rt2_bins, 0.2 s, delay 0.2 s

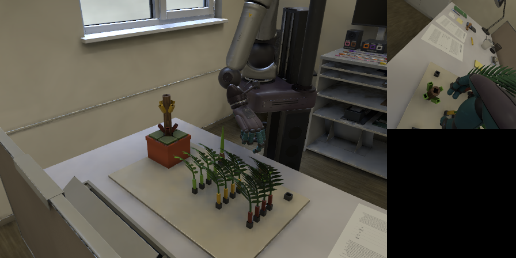R 206 310 166, 1 -7 -100, -39 92 -6, 44, tips 14 18 124, 24 77 125, 6 77 125, -10 40 66, -21 39 60. Base. Camera 575 1139 673, -18 -88 -45, -98 21 -1

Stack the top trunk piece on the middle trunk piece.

0 122 132 122 130 128 135 138 128 128 128 128 128 128 128 128 128 128 128 128 128 128 128 128 128 128
